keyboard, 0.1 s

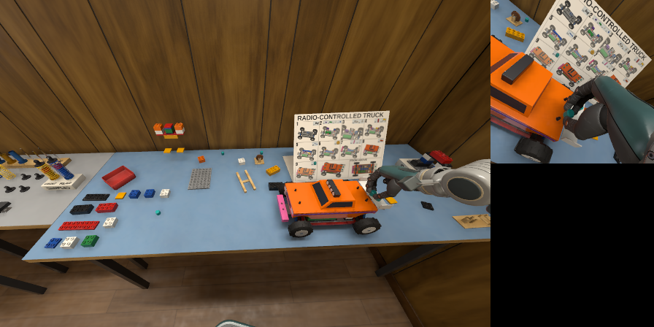R 404 413 317, -2 100 8, -4 -8 100, 8, tips 15 36 123, 24 59 125, 7 59 125, -10 42 56, -22 42 51. Base. Camera 1396, 0 67 74, 100 0 0

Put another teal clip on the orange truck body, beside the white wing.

> a1 f4 x8
